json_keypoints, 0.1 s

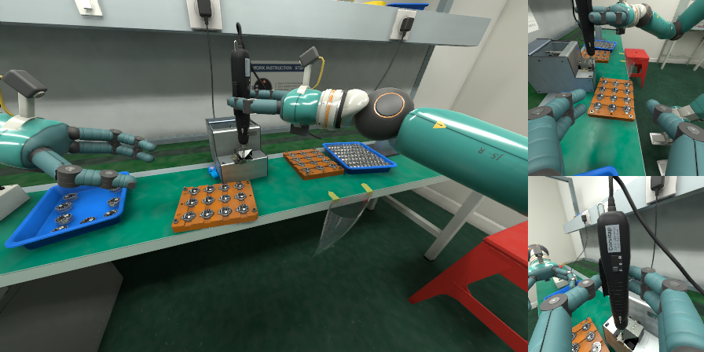R 539 -106 186, 70 72 2, 72 -69 -6, 32, tips 0 -26 145, 12 23 147, -12 23 146. L 475 85 112, -4 -91 -42, -100 4 1, 84, tips 0 51 145, 12 -49 146, -12 -50 146. Base. Head -18 31. Camera 179 -28 240, 81 -27 -52, -31 -95 0
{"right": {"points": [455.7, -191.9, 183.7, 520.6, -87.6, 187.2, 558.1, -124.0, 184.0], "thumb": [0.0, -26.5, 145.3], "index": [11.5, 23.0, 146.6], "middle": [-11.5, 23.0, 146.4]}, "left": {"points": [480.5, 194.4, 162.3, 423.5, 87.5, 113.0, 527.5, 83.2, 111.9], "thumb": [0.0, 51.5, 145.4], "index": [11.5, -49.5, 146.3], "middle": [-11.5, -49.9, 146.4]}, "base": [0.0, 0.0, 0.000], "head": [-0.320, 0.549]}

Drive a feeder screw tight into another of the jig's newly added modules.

{"right": {"points": [449.5, -190.0, 192.9, 517.2, -89.3, 195.9, 544.4, -114.3, 193.7], "thumb": [0.0, -13.8, 141.6], "index": [11.5, 13.2, 143.8], "middle": [-11.5, 11.7, 143.3]}, "left": {"points": [480.5, 194.4, 162.3, 423.7, 87.5, 113.0, 527.3, 83.2, 111.9], "thumb": [0.0, 51.3, 144.8], "index": [11.5, -49.4, 146.5], "middle": [-11.5, -49.8, 146.4]}, "head": [-0.317, 0.549]}
